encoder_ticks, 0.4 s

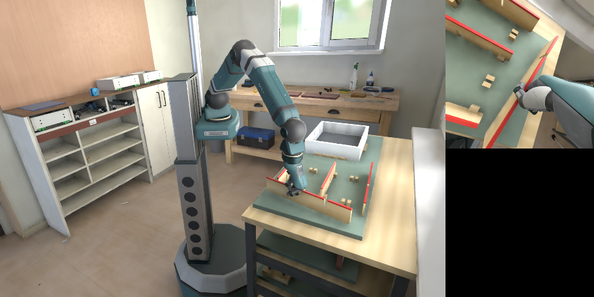R joints 58 47 86 48 -14, 341 -441 74, -43 42 -80, 57 -56 -60, 0, tips 41 80 90, 22 65 126, 5 40 64. Torso joints 710. Base. Camera 240 -1249 588, -12 91 -40, 99 11 -6
2710,2579,3023,2593,1893,0,41,80,90,22,65,126,5,40,64,710,0,0,2048

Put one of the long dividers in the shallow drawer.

2710,2552,3022,2620,1893,0,34,87,80,24,60,125,5,39,65,710,0,0,2048
